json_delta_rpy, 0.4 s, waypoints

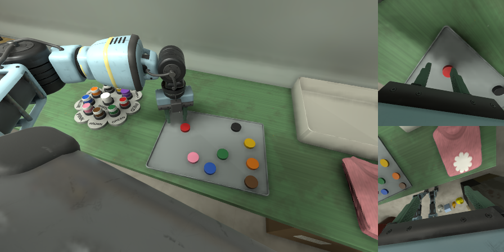R 394 -303 1083, 0 0 -100, 0 -100 0, 110. L 489 226 900, 0 1 -100, 59 -81 0, 47. Base. Head 25 52. Camera 178 32 1315, 56 26 -78, 42 -91 0

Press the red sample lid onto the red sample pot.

{"right": {"position": {"x": 0.1, "y": 0.3, "z": -0.3}}, "left": {"position": {"x": 1.2, "y": -32.4, "z": -11.6}, "rotation": {"roll": -0.2, "pitch": 0.0, "yaw": -0.1}}}
